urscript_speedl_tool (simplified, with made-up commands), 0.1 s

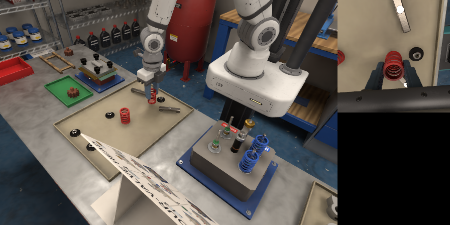R -38 500 645, 0 100 0, 65 0 76, 35. Base. Camera 570, 4 68 73, 100 -6 0

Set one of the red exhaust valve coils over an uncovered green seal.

speedl(in_tool([-0.186, -0.044, -0.126, 0.00, 0.00, 0.00]), a=5)
rq_move(254)
set_base([0.000, 0.000, 0.00])
